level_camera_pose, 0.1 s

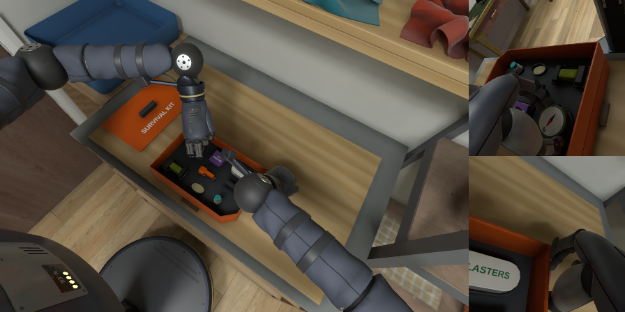R 124 603 211, 0 100 0, 78 0 62, 34, tips 15 23 125, 24 72 125, 6 71 126, -10 41 66, -21 39 60. L -86 563 321, 0 100 2, -19 -2 98, 43, tips 15 -17 124, 24 -76 125, 6 -75 125, -10 -42 58, -22 -42 52. Base. Camera 642, 4 89 46, 100 -4 0
R531651303500600500578500562034t500500500i500500500m500500500r500500500l500500500 L479641330500600502481498598043t500500500i500500500m500500500r500500500l500500500 B500500500

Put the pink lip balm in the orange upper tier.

R531651303500600500578500562026t500504500i500495500m500495500 L479641330500600502481498598045t500502500i500499500m500498500r500501500
